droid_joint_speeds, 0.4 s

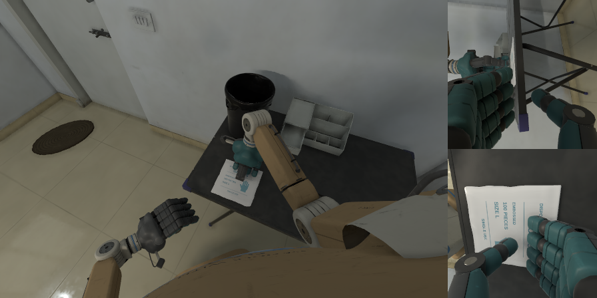R joints 12 8 90 16 -105 49, 431 -243 782, -9 12 -99, 72 -68 -15, 15, tips 0 -22 180, 43 19 183, 14 19 183, -14 19 183, -43 19 183. L joints -3 3 60 91 -75 -119, 356 23 746, 23 -96 -18, -9 16 -98, 30, tips 0 29 180, 43 -26 183, 14 -26 183, -14 -26 183, -43 -26 183. Torso joints 609. Camera 86 -26 1498, 55 -20 -81, -35 -94 0

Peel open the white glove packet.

[0.00, 0.00, -0.01, 0.00, 0.01, 0.00, 0.90, 0.000, 0.000, 0.000, 0.000, 0.000, 0.000, 0.000, 0.000, 0.000, 0.000, 0.000, 0.000, 0.000, 0.000, 0.000, -0.01, -0.01, -0.06, 0.06, 0.03, -0.17, 0.81, 0.000, 0.000, 0.000, 0.000, 0.000, 0.000, 0.000, 0.000, 0.000, 0.000, 0.000, 0.000, 0.000, 0.000, 0.000, 0.000]
